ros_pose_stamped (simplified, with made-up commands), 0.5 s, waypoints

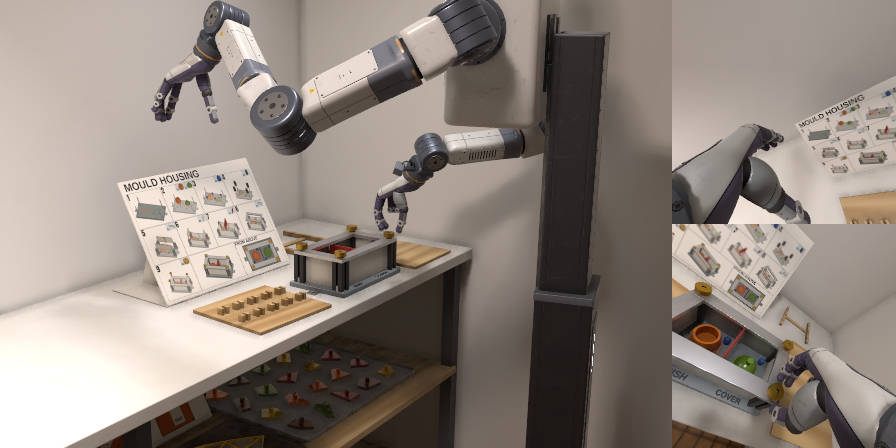R 347 -304 122, 0 -1 -100, 94 -35 0, 32, tips 15 24 124, 23 72 126, 6 71 125, -10 40 66, -21 39 59. L 671 99 428, 0 0 -100, -100 5 0, 96, tips 15 12 123, 21 -106 124, 4 -106 125, -13 -107 122, -28 -104 102. Base. Camera -273 1722 666, 34 -91 -25, -94 -35 0
right_pose: {position: {x: 0.3467, y: -0.3038, z: 0.1223}, orientation: {x: 0.823, y: 0.569, z: -0.003, w: 0.003}}
right_gripper: {position: 0.0320}
right_thumb: {thumb_x: 0.0151, thumb_y: 0.0242, thumb_z: 0.1241}
right_index: {index_x: 0.0232, index_y: 0.0716, index_z: 0.1257}
right_middle: {middle_x: 0.0065, middle_y: 0.0708, middle_z: 0.1247}
right_ring: {ring_x: -0.0097, ring_y: 0.0400, ring_z: 0.0655}
right_little: {little_x: -0.0214, little_y: 0.0389, little_z: 0.0589}
left_pose: {position: {x: 0.6708, y: 0.0993, z: 0.4277}, orientation: {x: -0.690, y: 0.724, z: 0.001, w: 0.001}}
left_gripper: {position: 0.0960}
left_thumb: {thumb_x: 0.0150, thumb_y: 0.0120, thumb_z: 0.1231}
left_index: {index_x: 0.0211, index_y: -0.1056, index_z: 0.1242}
left_middle: {middle_x: 0.0040, middle_y: -0.1062, middle_z: 0.1253}
left_ring: {ring_x: -0.0126, ring_y: -0.1069, ring_z: 0.1215}
left_little: {little_x: -0.0282, little_y: -0.1044, little_z: 0.1022}
base: {forward: 0.0000, left: 0.0000, turn_left: 0.000}

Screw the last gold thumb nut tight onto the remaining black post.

right_pose: {position: {x: 0.3532, y: -0.3039, z: 0.1057}, orientation: {x: 0.791, y: 0.612, z: 0.000, w: 0.001}}
right_gripper: {position: 0.0340}
right_thumb: {thumb_x: 0.0147, thumb_y: 0.0218, thumb_z: 0.1240}
right_index: {index_x: 0.0234, index_y: 0.0714, index_z: 0.1258}
right_middle: {middle_x: 0.0065, middle_y: 0.0713, middle_z: 0.1245}
right_ring: {ring_x: -0.0097, ring_y: 0.0401, ring_z: 0.0658}
right_little: {little_x: -0.0212, little_y: 0.0389, little_z: 0.0594}
left_pose: {position: {x: 0.6697, y: 0.0999, z: 0.4281}, orientation: {x: -0.690, y: 0.724, z: 0.000, w: 0.000}}
base: {forward: 0.0000, left: -0.0002, turn_left: 0.000}
